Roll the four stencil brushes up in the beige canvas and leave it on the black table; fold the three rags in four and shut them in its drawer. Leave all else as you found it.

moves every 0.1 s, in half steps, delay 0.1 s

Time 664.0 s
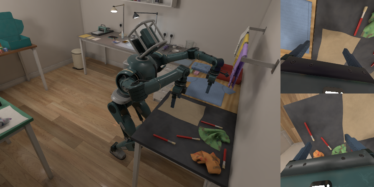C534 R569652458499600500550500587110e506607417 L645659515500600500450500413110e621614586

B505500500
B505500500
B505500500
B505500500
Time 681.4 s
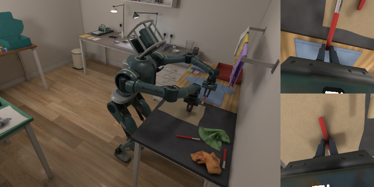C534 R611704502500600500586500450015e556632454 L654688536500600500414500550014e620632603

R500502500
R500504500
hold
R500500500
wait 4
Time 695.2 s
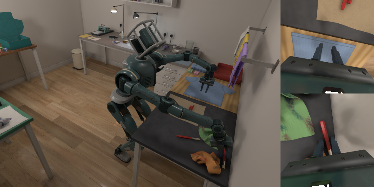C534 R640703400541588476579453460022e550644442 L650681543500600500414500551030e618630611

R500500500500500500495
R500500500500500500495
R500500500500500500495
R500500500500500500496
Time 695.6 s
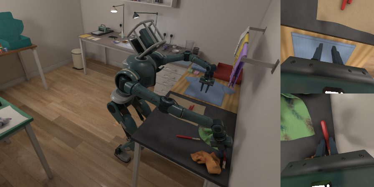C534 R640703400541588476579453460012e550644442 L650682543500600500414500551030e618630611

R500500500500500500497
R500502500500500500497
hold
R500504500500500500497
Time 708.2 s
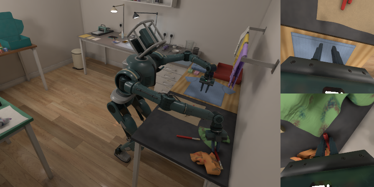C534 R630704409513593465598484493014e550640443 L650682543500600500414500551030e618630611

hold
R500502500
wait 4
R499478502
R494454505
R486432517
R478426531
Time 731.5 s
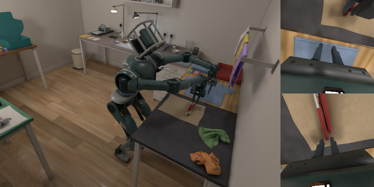C534 R626695519499600500415499552021e564633478 L655684541490598482414500551030e618634613

R512472462504498495500 L498516462
R511474437506498495500 L488518442
R507486421509498494500 L479516433
R499494413512498494500 L471512427
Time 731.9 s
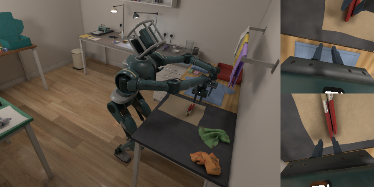C534 R628691509503600504414501551030e561630467 L653687532489598482414500551030e620635605

R490502411512498494500 L468512428
R485506411512500494500 L468512428e507496449
R484510412512500494500 L470516432
R490516421510500493500 L477524439
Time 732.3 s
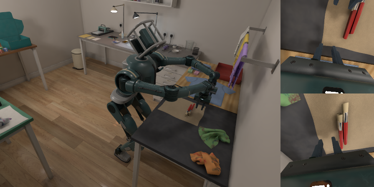C534 R626692488508599514414500550030e553632448 L645690514490598482414500551030e622636593

R497524436509500494500 L483534451
R500530458 L492532467
R502530477 L497526480
R501520491 L499516492
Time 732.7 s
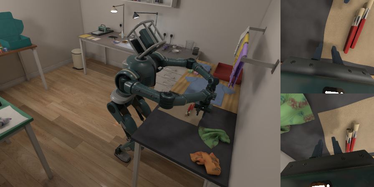C534 R625697478511598518413500550030e549636441 L643697506490598483414500551030e622639586

hold
hold
hold
hold
R496500502493500503500 L499500502505498496500
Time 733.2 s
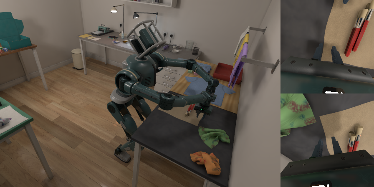C534 R625698477511598518414500550030e549637441 L643698506490598482414500551030e622639586

R492502504488500506500 L496502505512498494500
R489506505483502510500 L493506507517500490500
R489512505481502513500 L493512507518500488500
R490516503482500512500 L495518506517500490500
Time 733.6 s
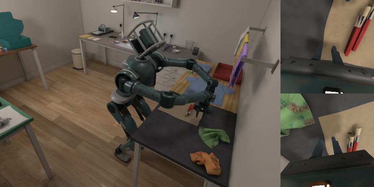C534 R623700478504600506414500551030e552635446 L642699507496600493414500550030e622638583

R493520503486500509500 L498520506513500492500
R494520501 L499518502508500496500
R497516500 L499516502
R498510499 L500510500
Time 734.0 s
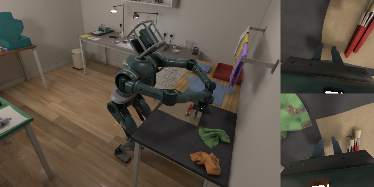C534 R622703479500600500414500551030e554636449 L642703508500600500414500550030e622638580

L500504500
hold
hold
hold
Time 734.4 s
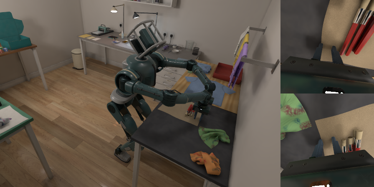C534 R622704478500600500414500551030e554636449 L642704508500600500414500550030e622639580

hold
hold
hold
R500504500 L500504500
R500506500 L500506500
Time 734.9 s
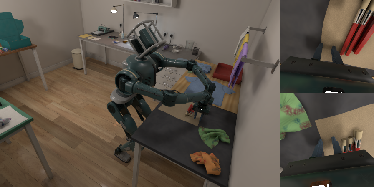C534 R622705478500600500414500551030e554636449 L641704508500600500414500550030e622639580

R500508500 L500508500
R502508501 L500506500
R502510501 L500508500
hold
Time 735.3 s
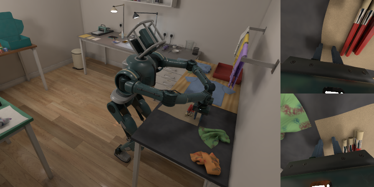C534 R622705479500600500414500551030e554637449 L642704508500600500414500550029e622639580

R500508500
R500508500500500500496 L500508500500500500496
R499508502 L499510502
R497508500500500500495 L498508503502500501495
R496508502 L498508503
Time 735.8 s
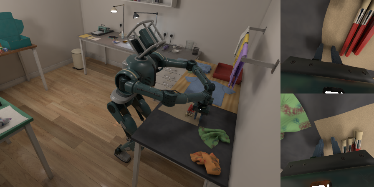C534 R622705479500600500414500551021e554637449 L641704508500600500414500550021e622639580

R496508502500500500496 L496508502500500500496
R496508502 L495508504
R496508502500500500496 L496508505502500501496
R496508502 L496508505
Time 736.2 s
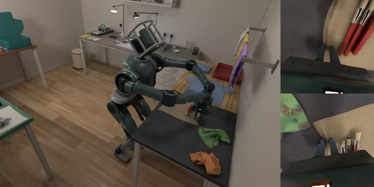C534 R621705479500600500414500551014e554636448 L641704509500600499414501550014e622639581

R494508501499500502497 L495508504500500500496
R493508503 L494508505
R494508501500500500497 L495508506500500503497
R496508502 L496508505
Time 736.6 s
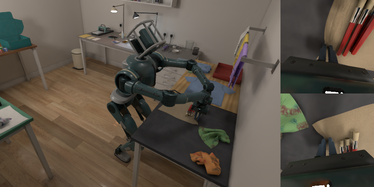C534 R620705480500600500414500551007e553636448 L640704509501600499414501550005e622639582

R496508502500500500495 L495508504502500501495
R494508501 L494508505
R494508501
hold
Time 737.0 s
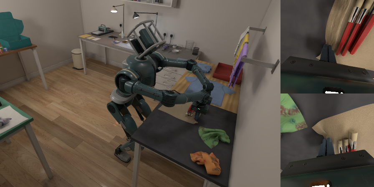C534 R620705480501600500414501550002e553636447 L639704510500600499414501550002e622639582

hold
hold
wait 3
R498504499500500500500 L498504503498500499500
R497498500501500496500 L494498505496500499500
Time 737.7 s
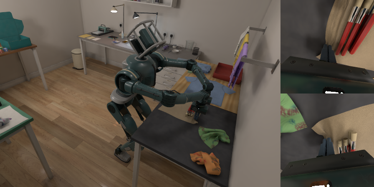C534 R619705480501600500414501550002e553636447 L639704510501600499414501550002e622639583

R496488502500500493500 L493492507492500497500
R496480502498500489500 L491484506491500496500
R495480504498500486500 L492480504490500493500
R492482504498500486500 L491480506489500492500
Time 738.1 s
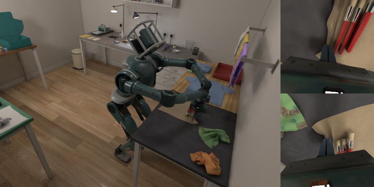C534 R618701481510599499414510550002e550633443 L637701511505600491414509550002e622638589

R491484506499500487500 L491482506489500492500
R490484507499500484500 L490484507487502491500
R488486506499498484500 L488486506487502491500
R488486506498498486500 L487486508487500491500
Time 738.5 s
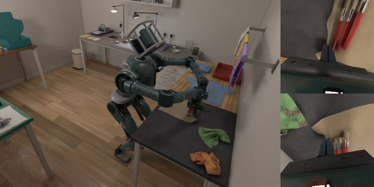C534 R616698483522598498415520549002e546630438 L634697512512598482415519550002e622637596

R488486506496500485500 L489486509488500489500
R486490512496498485500e486496485 L489488509488502489500
R482496522498492486500e486568478 L487490508487502491500
R486494509498496486500e479634475 L484492508487502491500e498500520
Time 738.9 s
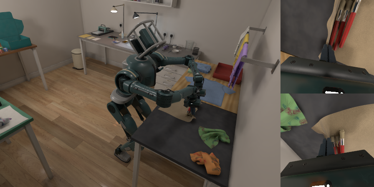C534 R612696486532595497416530546002e543634434 L631695514519594472418531548002e621637603

R489494495496504485500e479604485 L485494507488502489500e490496527
R488496496496504485500e484544491 L487496508490502490500
R489496505497500488500e487518491 L490498507492502494500
R493500503497498493500e492522497 L492500504495500496500
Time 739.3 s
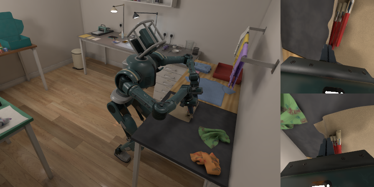C534 R610694486542591495421539546002e539648431 L629694516525591466421539547002e619637609

R497502500
L499500502498500499500
hold
hold
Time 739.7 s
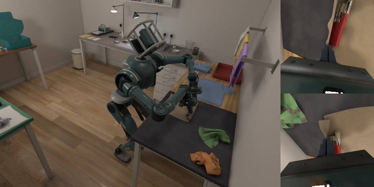C534 R610694486542590495421540546002e539650432 L628694516525590465421540546002e619637610

hold
R497498500500500497500e496514499 L499498502500500497500
R496498502497500493500e493526500 L498496503496500495500
R493498503495500489500e490532500 L496496505493502493500
R493498503497500488500e489536502 L495498504493502490500
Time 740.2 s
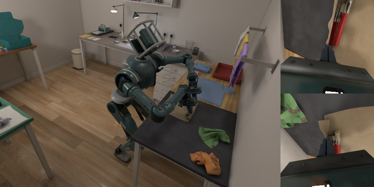C534 R609694486545589494422543545002e538655432 L628693516527589463422543545002e618637612

R493498503497498488500e487534501 L495498504493502490500
R493498503495498486500e487532501 L495498504493500490500
R492500504494500488500e489530502 L494500505493500490500
R490500503494500488500e489530505 L492502504493502490500
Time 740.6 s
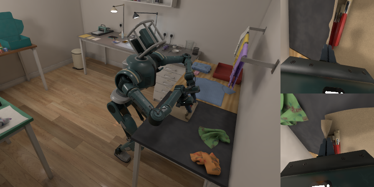C534 R608694487555583491427553543002e535662432 L626693517534583457427553543002e617638615

R492500504494500488500e491528506 L494500505493500490500
R492502504493500490500e493528507 L494500505493500490500
R493502503493500490500e493524507 L494502505494500488500
R493502503494500491500 L494502505494500491500
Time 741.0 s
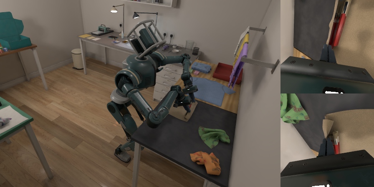C534 R606694488562578488431561540002e533668433 L625693518541578452432561541002e616640617

R494502501496500492500e493514503 L495500504496500492500
R496502502 L496502502
L499502502500498497500
R500500500498500499500
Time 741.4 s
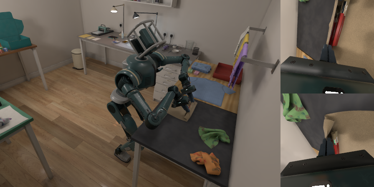C534 R605694489565575487434564539002e532670434 L624693518543575451434564539002e616641618

L500500500500500500500
hold
hold
hold
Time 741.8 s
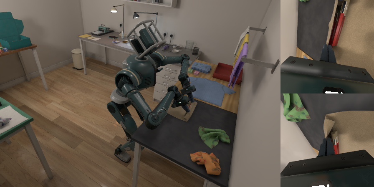C534 R605694489565575486434564539002e532670434 L624693518544575451434564539002e616641618

hold
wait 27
R494498501502502501500 L496498505
R492496504 L493496507500500503500
R488494506502500504500 L490494507
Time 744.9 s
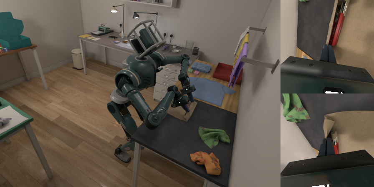C534 R604693490564576486434563540002e532670434 L623693519543576451433563539002e615641619

R485494507501500506500e501508506 L489494509502500504500
R484494508502500504500e501512508 L486494509502500504500
R484496508502500504500e501510506 L485494511502500504500
R484494508502500504500e501506506 L485494511502500504500
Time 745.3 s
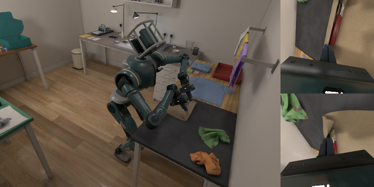C534 R601692491562578488432561540002e533672435 L620692521541577451432561540002e615640620

R484496508502500504500e501506508 L487494511503500502500
R484498508502500504500e500510507 L485498511503500502500
R484500508e500512507 L485500511502500504500
R484500508500502503500e500512507 L487500511
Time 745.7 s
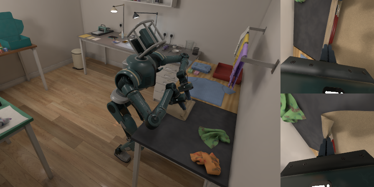C534 R598692493560579489430558541002e533674437 L616691523538579453430559541002e614640621

R487502508e500510507 L489502509502500501500
R490504503500500503500e499508504 L490504507
R493504503e498508503 L494504505502498501500
L498502503
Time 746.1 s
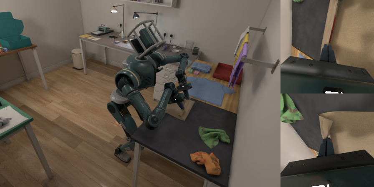C534 R596692495559580490429557542002e532676438 L614691524538580453429558541002e614640622

hold
hold
hold
hold
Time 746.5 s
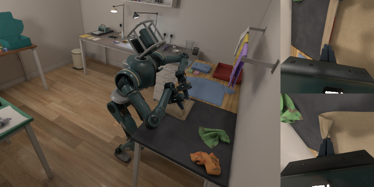C534 R596692495559580490429557542002e532676438 L614691524538580453429557541002e614640621

hold
R497504500 L499504502
R494508501 L495510504
R494514501 L494516505
R494518501 L495518504
R497520500498500499500 L499520502
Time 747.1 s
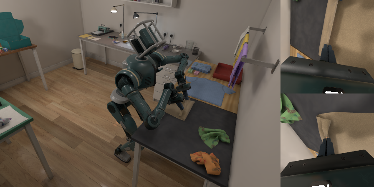C534 R594695495559580490429557542002e531678438 L613694525538580453429557541002e614641622

R498520499 L500520500
R500522497 L502520501
R501522498 L502522501
R504518498 L506520499
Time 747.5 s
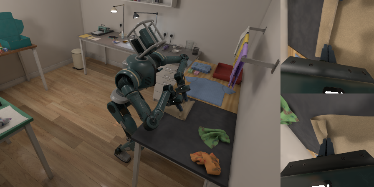C534 R594699495559580489430558542002e529680438 L613698525538580453429557541002e614643621

R505516496 L507516497
R505512494 L507512497
R504508495 L504508498
R502504497 L503504500
